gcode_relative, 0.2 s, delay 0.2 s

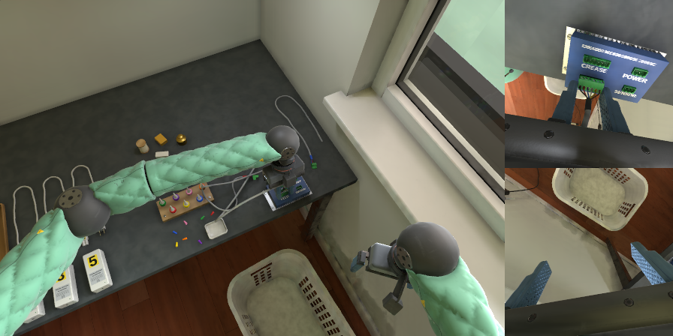R 673 -505 993, 0 0 -100, 0 100 0, 110. L 882 -249 820, -20 -15 -97, 67 -74 -2, 31. Camera 469 -287 1722, 45 15 -88, 29 -96 -2

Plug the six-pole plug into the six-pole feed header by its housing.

T1 G91 G1 X0.1 Y0.1 Z0.0
T2 G91 G1 X0.7 Y0.5 Z0.8 A0.5 B0.1 C0.2 S21.9
